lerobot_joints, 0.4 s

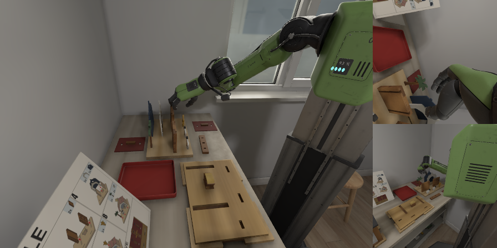R joints -6 50 140 -110 21, 362 -418 260, -18 -61 -77, 95 -31 1, 39, tips 15 20 125, 23 74 125, 6 74 125, -10 40 66. Torso joints 842. Base. Camera 743 91 536, -54 -68 -50, -79 61 4
{"j1.pos": -6.0, "j2.pos": 50.0, "j3.pos": 139.7, "j4.pos": -110.5, "j5.pos": 20.8, "grip.pos": 41, "thumb_x.pos": 15.5, "thumb_y.pos": 19.8, "thumb_z.pos": 124.6, "index_x.pos": 23.3, "index_y.pos": 74.0, "index_z.pos": 125.5, "middle_x.pos": 6.3, "middle_y.pos": 74.3, "middle_z.pos": 125.2, "ring_x.pos": -9.9, "ring_y.pos": 40.2, "ring_z.pos": 66.1, "t1.pos": 841.6, "forward.pos": 0.0, "left.pos": 0.0, "turn_left.pos": 0.0}

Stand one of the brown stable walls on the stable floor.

{"j1.pos": -5.9, "j2.pos": 50.0, "j3.pos": 139.6, "j4.pos": -110.5, "j5.pos": 20.7, "grip.pos": 41, "thumb_x.pos": 15.3, "thumb_y.pos": 20.3, "thumb_z.pos": 124.6, "index_x.pos": 23.3, "index_y.pos": 74.0, "index_z.pos": 125.5, "middle_x.pos": 6.3, "middle_y.pos": 74.3, "middle_z.pos": 125.2, "ring_x.pos": -9.9, "ring_y.pos": 40.3, "ring_z.pos": 65.5, "t1.pos": 841.6, "forward.pos": 0.0, "left.pos": 0.0, "turn_left.pos": -5.1}
